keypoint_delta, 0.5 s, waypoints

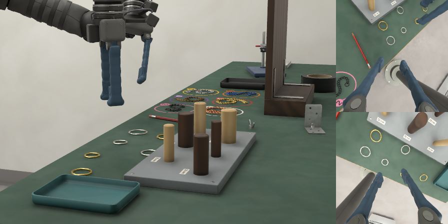R -120 217 1170, 2 100 0, 30 -1 -95, 57. L -99 208 1402, -6 90 -44, -92 -22 -32, 50. Camera 332, 0 21 98, 100 0 0

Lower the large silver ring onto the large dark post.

R546566620453498466550500558 L534599463441449482445437397
